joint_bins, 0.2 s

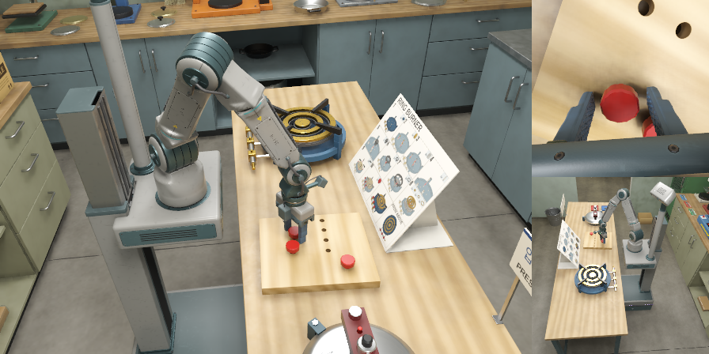R joints 59 31 37 134 -43 27 -17, 374 -161 43, 0 0 -100, 51 -86 0, 54. Torso joints 556. Base. Camera 258 -1050 922, 4 80 -60, 99 -9 -5

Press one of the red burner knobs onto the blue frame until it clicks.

129 128 129 128 128 128 127 33 128 128 128 128
